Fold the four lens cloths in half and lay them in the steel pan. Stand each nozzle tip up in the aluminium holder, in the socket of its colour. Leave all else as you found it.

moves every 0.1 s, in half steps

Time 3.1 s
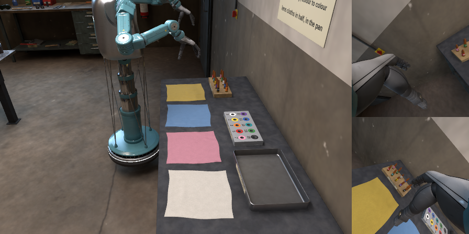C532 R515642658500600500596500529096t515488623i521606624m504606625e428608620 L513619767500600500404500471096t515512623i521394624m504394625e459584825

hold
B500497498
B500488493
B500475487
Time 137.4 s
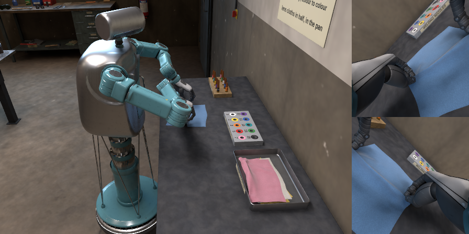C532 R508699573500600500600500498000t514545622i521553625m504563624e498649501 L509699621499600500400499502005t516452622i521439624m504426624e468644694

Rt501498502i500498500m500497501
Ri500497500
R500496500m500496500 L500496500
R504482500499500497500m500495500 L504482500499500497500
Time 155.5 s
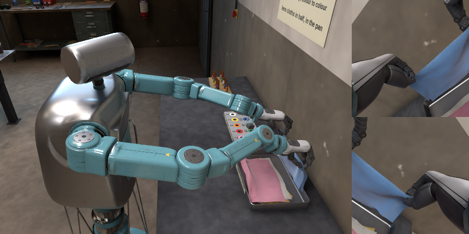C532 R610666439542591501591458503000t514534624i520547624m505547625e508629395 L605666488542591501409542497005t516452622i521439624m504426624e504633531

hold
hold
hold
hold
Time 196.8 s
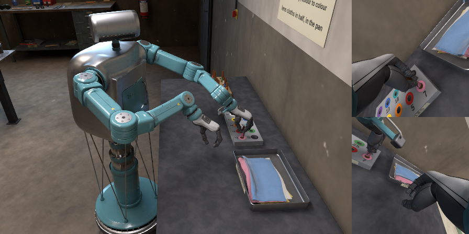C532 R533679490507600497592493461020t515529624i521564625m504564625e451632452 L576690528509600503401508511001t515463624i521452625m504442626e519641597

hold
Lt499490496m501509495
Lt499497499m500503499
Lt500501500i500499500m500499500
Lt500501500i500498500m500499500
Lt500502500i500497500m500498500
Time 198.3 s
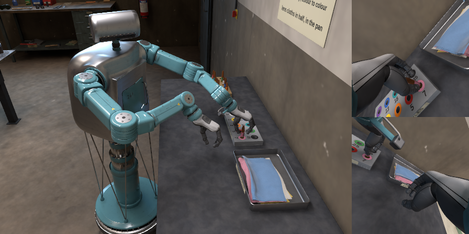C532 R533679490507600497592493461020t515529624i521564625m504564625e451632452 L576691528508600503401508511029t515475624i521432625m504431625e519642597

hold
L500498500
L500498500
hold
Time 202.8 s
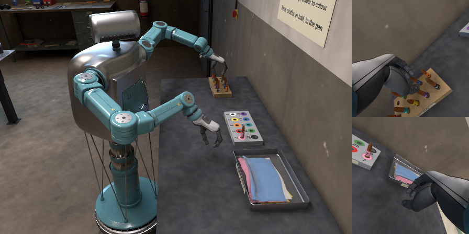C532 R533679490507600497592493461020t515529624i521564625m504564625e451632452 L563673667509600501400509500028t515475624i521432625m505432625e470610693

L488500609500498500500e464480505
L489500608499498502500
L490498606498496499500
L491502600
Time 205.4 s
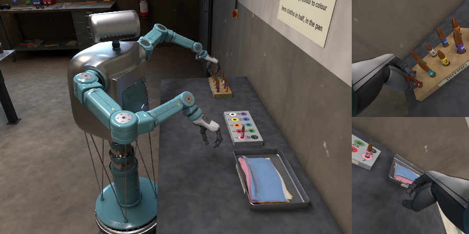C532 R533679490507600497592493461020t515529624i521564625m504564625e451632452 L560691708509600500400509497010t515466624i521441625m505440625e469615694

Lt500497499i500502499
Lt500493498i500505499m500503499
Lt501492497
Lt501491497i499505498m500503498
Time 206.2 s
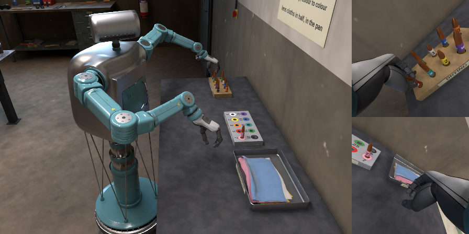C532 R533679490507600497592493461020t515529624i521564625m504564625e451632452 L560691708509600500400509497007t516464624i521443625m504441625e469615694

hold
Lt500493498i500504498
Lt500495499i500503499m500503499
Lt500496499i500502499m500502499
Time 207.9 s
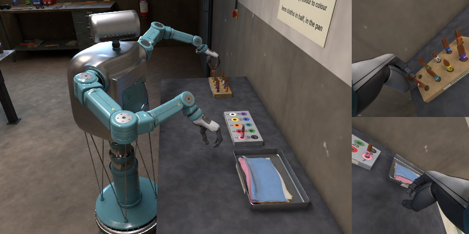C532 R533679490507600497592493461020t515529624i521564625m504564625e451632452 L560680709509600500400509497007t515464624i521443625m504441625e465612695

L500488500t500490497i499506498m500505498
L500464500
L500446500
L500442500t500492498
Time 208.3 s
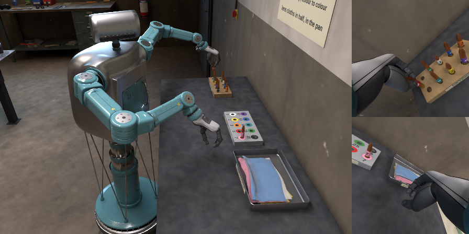C532 R533679490507600497592493461020t515529624i521564625m504564625e451632452 L560674709509600500400509497006t515464624i521444624m504442625e464610695

L501446489i500504499
L502452472t500493498
L503462451t500494498i500503499m501503498
L505472427t500495499i500502500m501503499e494486499
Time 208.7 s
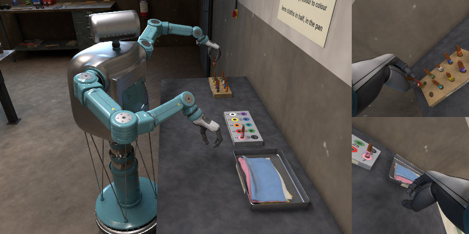C532 R533679490507600497592493461020t515529624i521564625m504564625e451632452 L560664703509600500400509497006t515464624i521444625m504442625e462606695

L507484410t499497499i500501500
L510492403m500503499
L511500397499502502500t499498499i499500500m500503499
L513500393t500499500m500502499
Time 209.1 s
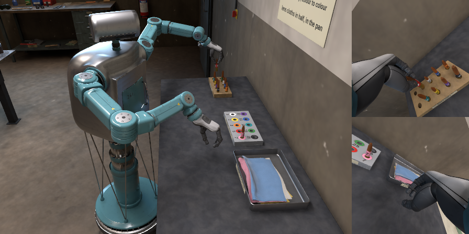C532 R533679490507600497592493461020t515529624i521564625m504564625e451632452 L562661683508600501400508498007t515465624i521444625m504441625e463604694

L513500393i500499500
L512500395498502499500t500499500
L512500395m500501500
L512500395
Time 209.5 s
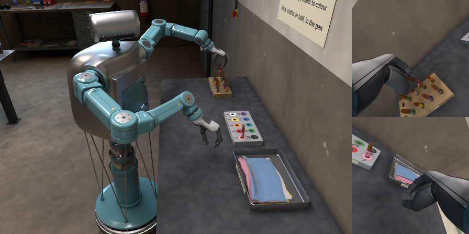C532 R533679490507600497592493461020t515529624i521564625m504564625e451632452 L564661660509600500400509499009t515466625i521442625m504441625e471607693

L512500395500502500500t500499500
L512500395
L512500395500502500500
L512500395
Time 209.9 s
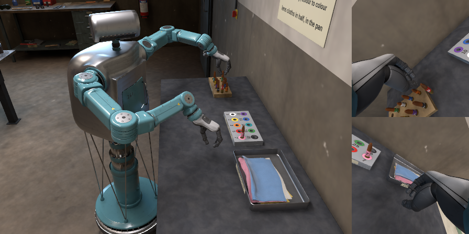C532 R533679490507600497592493461020t515529624i521564625m504564625e451632452 L567661637509600500400509500008t515465625i521442625m504442625e485617688

L511504397i500499500m500499500
L510510399500502500500
L511516401e569544442
L511522401502504501500e566538436
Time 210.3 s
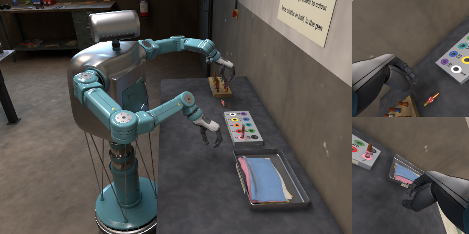C532 R533679490507600497592493461020t515529624i521564625m504564625e451632452 L569663616508600500400508501009t515465625i521442625m504441625e500628677

L511524401
L510526403
L512526404500502500500
L512526404500504500500
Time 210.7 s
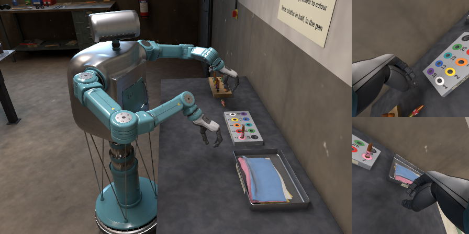C532 R533679490507600497592493461020t515529624i521564625m504564625e451632452 L571669595508600501400508503009t515465625i521442625m504441625e512636661

L510524403501504498500
L510524403501504498500
L511524401e529514414
L510526403500502500500
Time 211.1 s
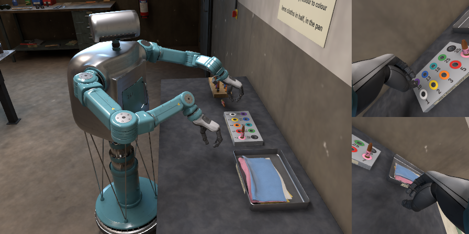C532 R533679490507600497592493461020t515529624i521564625m504564625e451632452 L573674574508600501400508505009t515465625i521442625m504441625e520641643

L510524403500504500500
L512524404
L510524412501502498500
L504524425
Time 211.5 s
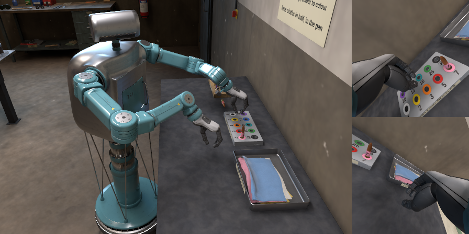C532 R533679490507600497592493461020t515529624i521564625m504564625e451632452 L575679553508600502401507507009t515465625i521442625m504441625e522644623

L502526439
L502528453
L502524468
hold
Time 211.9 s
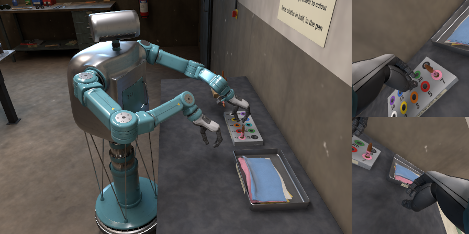C532 R533679490507600497592493461020t515529624i521564625m504564625e451632452 L576685543508600502401508507009t515465625i521442625m504441625e521645613

hold
hold
L498492528t500505500i500495500m500495500e505494531
L496484556t500511500i500489500m500489500
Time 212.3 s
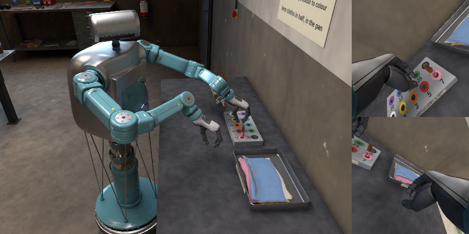C532 R533679489507600497592493461020t515529624i521564625m504564625e451632452 L575684544508600502401508507010t515466625i521441625m504440625e521645615

L495488577504498502500t500513500i500487500m500487500
L490498583509496504500m500491500
L490504588514494504500
L489504590514494504500
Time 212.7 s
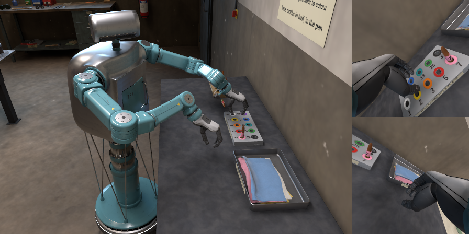C532 R533679490507600497592493461020t515529624i521564625m504564625e451632452 L574683562507599507400507505035t515478625i521428625m504428625e521645629

L489504590514494504500
L489506590514492504500e491488562
L491506591514492504500
L491504591513494506500
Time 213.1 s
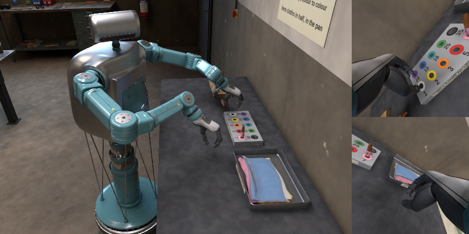C532 R533679490507600497592493461020t515529624i521564625m504564625e451632452 L572684582504598517400504501036t515478625i521428625m504428625e519643643

L490506588513494506500
L489508585512494503500
L490514577512496503500
L494520570510498502500
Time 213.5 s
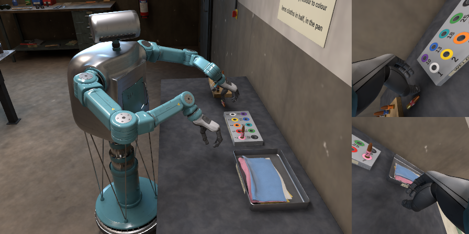C532 R533679490507600497592493461020t515529624i521564625m504564625e451632452 L569686601501597525400501497036t515478625i521428625m504428625e514642655

L494522564510500502500
L493522563510500502500
L493522563510500502500
L494522559508500502500
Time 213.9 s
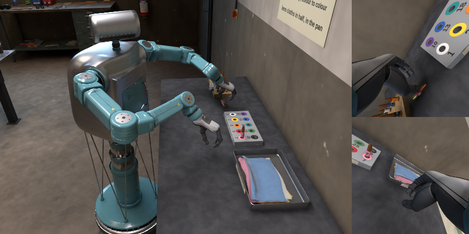C532 R533679490507600497592493461020t515529624i521564625m504564625e451632452 L568691615499595532400500497036t515478625i521428625m504428625e509640663

L496514538
hold
hold
hold
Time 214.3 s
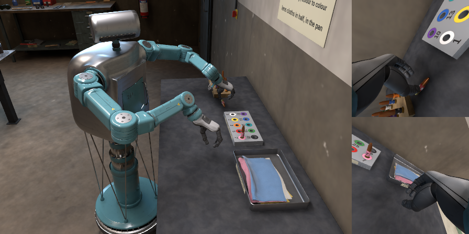C532 R533679490507600497592493461020t515529624i521564625m504564625e451632452 L568692619499594534400500497036t515478625i521428625m504428625e507640666

L501518503e501498498
L499534506
L499540506
L499540506
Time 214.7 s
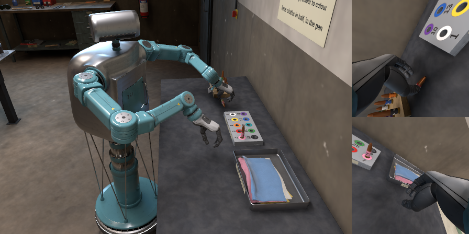C532 R533679490507600497592493461020t515529624i521564625m504564625e451632452 L567698620499594534400500497036t515478625i521428625m504428625e507641666

L500534504
L498526504
L500520504
L500516504
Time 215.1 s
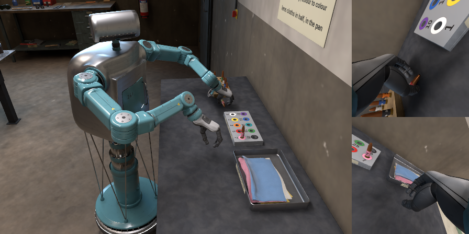C532 R533679490507600497592493461020t515529624i521564625m504564625e451632452 L567704621499594534400500497036t515478625i521428625m504428625e506643666

L499510502
hold
hold
Lt500493500i500504500m500505500
hold
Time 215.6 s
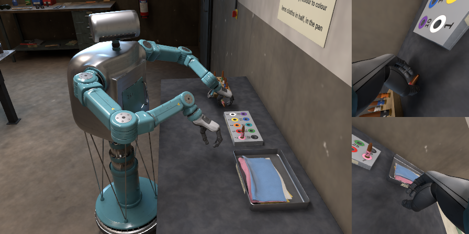C532 R533679490507600497592493461020t515529624i521564625m504564625e451632452 L568705621499594534400500497034t515477625i521428625m504429625e506643666

Lm500505500
Lt500495500i500505500m500505500
Lt500495500m500505500
Li500505500m500505500
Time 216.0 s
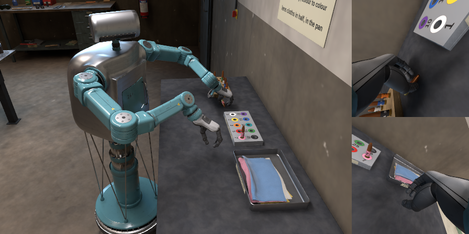C532 R533679490507600497592493461020t515529624i521564625m504564625e451632452 L568705621500594534400501497022t515470625i521430626m504435625e506643666

Lt500495500i500507500m500505500
Lt500495500m500505500
Lt500495500i500508499m500505500
Lt500500499i500510499m500502500
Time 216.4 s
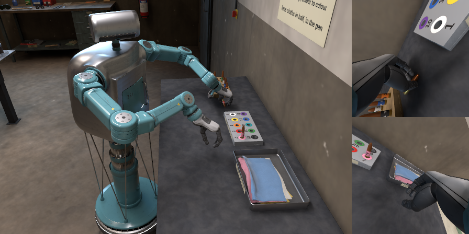C532 R533679490507600497592493461020t515529624i521564625m504564625e451632452 L568705621500594534400501497014t515465625i521433626m504440626e506643666

Lt500500499m500500499
Li500507499
Lt500496499i500503499m500503499
Lt501492498i500505498m500504499
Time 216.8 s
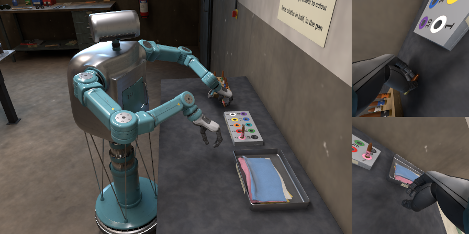C532 R533679490507600497592493461020t515529624i521564625m504564625e451632452 L568705621500594534400501497011t515466624i521439626m504440625e506643666

hold
hold
hold
hold
Lt500493498
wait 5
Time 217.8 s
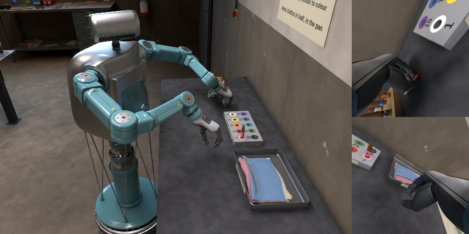C532 R533679490507600497592493461020t515529624i521564625m504564625e451632452 L568705621499594534400500497009t515464624i521439625m504441625e506643666

L497500501
L497494501
L497488501
L500484500t501492498i500506499m501504499
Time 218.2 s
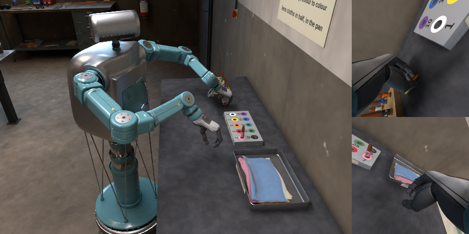C532 R533679490507600497592493461020t515529624i521564625m504564625e451632452 L567704622499594534400500497009t515464624i521439625m504441625e506642667

L501480498t501491497i500506498
L501474498t501490497i500507498
L500472500t501489496i499508497m500504498
L500474500t500496499i500503499m500502499
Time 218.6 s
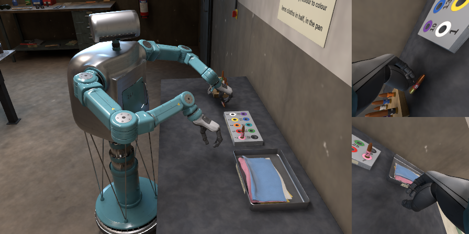C532 R533679490507600497592493461020t515529624i521564625m504564625e451632452 L567699622499594534400500497000t516456622i521445624m505445624e506641667

L500484500t499507503i500498502m500499501
Lt500506502i500498501m500498501
Lt501497499i500503499m500501500
Lt500502501i500501500m500500501
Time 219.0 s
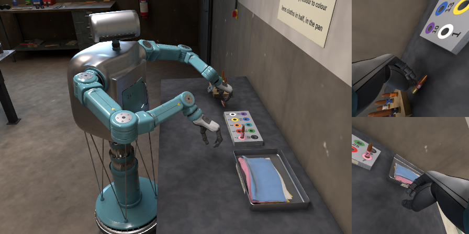C532 R533679490507600497592493461020t515529624i521564625m504564625e451632452 L567697622499594534400500497001t516460623i521444625m504444625e506640667

Li500500501
Lt499509503i500491503m500502498
Lt499522504i499476504m501512485
Lt500537502i497464502m501516466
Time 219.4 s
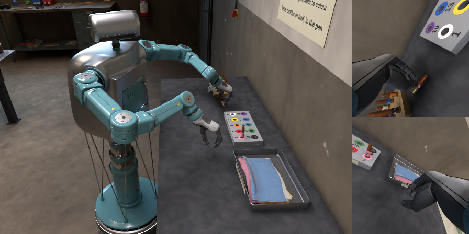C532 R533679490507600497592493461020t515529624i521564625m504564625e451632452 L567697622499594534400500497011t515468626i521435628m506449621e506640667

Lt500541498i496462497m500509457
Lt501532495m500501469
Li498485496m501496483
Li498491497m501498494
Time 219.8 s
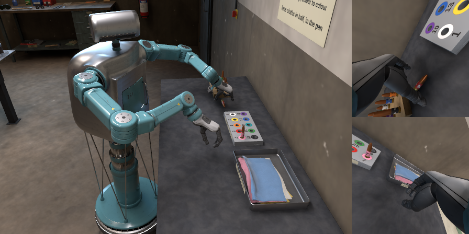C532 R533679490507600497592493461020t515529624i521564625m504564625e451632452 L567697621499594534400500497066t515510624i517400626m505457578e506640667

hold
hold
Lm500500499
Lt500490501i500505501
L502502501502500501500t500485501i500511501
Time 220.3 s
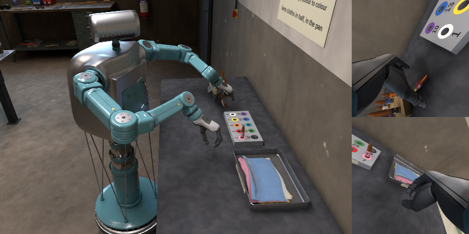C532 R533679490507600497592493461020t515529624i521564625m504564625e451632452 L567697622499594534400500497064t516507624i516400626m506457574e506640667

L501502503t500484501i500512501
L499502502t500486500i500508499
L499502502503500499500t499486500i499508499
Lt499486500i499510499
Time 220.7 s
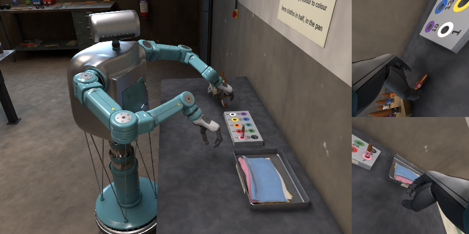C532 R533679490507600497592493461020t515529624i521564625m504564625e451632452 L567697622499593536400500497039t515489624i515413625m506457574e506640667

L500504500t500488500i500512500
L499504502502500501500t500490500i500513500
L501504503t500493500i500512500
L501504503503500499500t500498500i500505500
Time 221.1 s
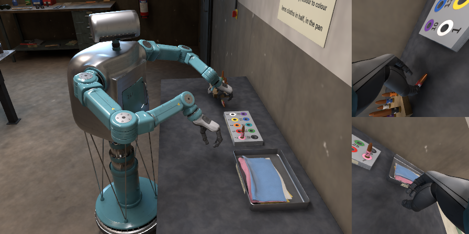C532 R533679490507600497592493461020t515529624i521564625m504564625e451632452 L568698623499593537400500497020t515477624i515428625m506457574e507641667

L499504502503500499500t500503500
L499504502502500501500t500499500i500502500
L499502502502500501500t501490498i501511498m500500499
L499502502t500499500i500501500m500499500
